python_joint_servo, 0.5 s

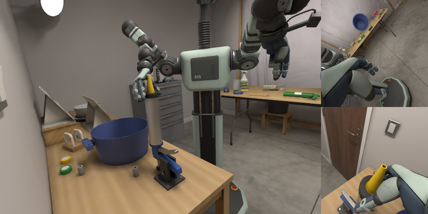R joints 159 37 24 130 31 11 20, 496 -184 336, 19 46 -87, 92 -40 -2, 80, tips 13 -7 104, 18 85 106, 3 86 105, -11 86 102. L joints 133 3 1 62 -56 -114 -150, 488 223 377, -1 -1 -100, 87 -49 0, 46, tips 13 -10 104, 20 -69 105, 5 -68 105, -8 -34 56. Torso joints 762. Base. Camera 1052 32 433, -92 -30 -24, -29 95 -10
right.servo_j([2.771, 0.649, 0.424, 2.262, 0.536, 0.188, 0.351])
right.gripper.move(0.080)
right.move_thumb(0.013, -0.007, 0.104)
right.move_index(0.018, 0.085, 0.106)
right.move_middle(0.003, 0.086, 0.105)
right.move_ring(-0.011, 0.086, 0.102)
left.servo_j([2.314, 0.046, 0.024, 1.088, -0.977, -1.990, -2.625])
left.gripper.move(0.046)
left.move_thumb(0.013, -0.010, 0.104)
left.move_index(0.020, -0.069, 0.105)
left.move_middle(0.005, -0.068, 0.105)
left.move_ring(-0.008, -0.034, 0.056)
torso.move(0.762)
base.move(0.000, 0.000, 0.000)

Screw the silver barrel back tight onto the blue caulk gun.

right.servo_j([2.555, 0.796, 0.381, 1.797, 0.107, -0.643, -0.648])
right.move_thumb(0.013, -0.006, 0.105)
right.move_index(0.018, 0.086, 0.106)
left.servo_j([2.312, 0.047, 0.023, 1.086, -0.977, -1.991, -2.627])
left.move_thumb(0.012, -0.010, 0.104)
left.move_ring(-0.008, -0.034, 0.055)
